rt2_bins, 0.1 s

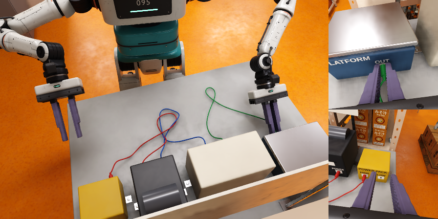R 572 -255 1008, 81 14 -57, 17 -99 0, 32. L 552 441 849, 78 13 -61, 17 -99 0, 12. Base. Camera 945 12 1650, -56 3 -83, 10 99 -3

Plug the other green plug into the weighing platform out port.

0 128 128 128 128 128 128 192 128 128 128 128 129 128 254 128 128 128
